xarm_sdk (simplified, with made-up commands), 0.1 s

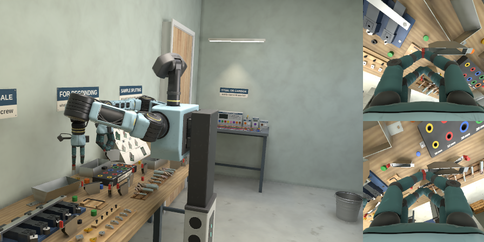R 435 -49 235, -4 -6 -100, -47 -88 8, 0, tips 19 -6 130, 19 9 131, -19 5 130, -19 -5 130. L 470 144 208, 4 -4 -100, 59 -80 6, 0, tips 19 7 130, 19 -8 131, -19 -5 130, -19 5 130. Base. Camera -389 1348 623, 28 -95 -14, -96 -29 5
right.set_servo_cartesian([435.3, -49.2, 234.7, 175.6, 0.4, -28.1])
right.set_gripper_position(0)
right.move_thumb(18.6, -6.2, 129.7)
right.move_index(18.6, 9.1, 130.9)
right.move_middle(-18.6, 4.8, 129.8)
right.move_ring(-18.6, -4.7, 129.8)
left.set_servo_cartesian([469.7, 144.5, 207.9, 176.5, -0.5, 36.5])
left.set_gripper_position(0)
left.move_thumb(18.6, 6.8, 130.2)
left.move_index(18.6, -8.4, 131.0)
left.move_middle(-18.6, -4.5, 129.9)
left.move_ring(-18.6, 4.9, 129.9)
base.move(0.0, 0.0, 0.0)

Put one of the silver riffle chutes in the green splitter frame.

right.set_servo_cartesian([479.1, -99.7, 245.2, 174.2, -0.2, -11.1])
right.move_thumb(18.6, 17.2, 115.6)
right.move_index(18.6, -26.8, 104.9)
right.move_middle(-18.6, -27.3, 105.4)
right.move_ring(-18.6, 27.5, 105.4)
left.set_servo_cartesian([431.9, 85.9, 226.3, 175.1, 0.2, 21.0])
left.move_thumb(18.6, -16.7, 115.1)
left.move_index(18.6, 27.4, 104.4)
left.move_middle(-18.6, 26.9, 105.1)
left.move_ring(-18.6, -26.7, 105.2)
base.move(0.1, 0.0, 0.0)
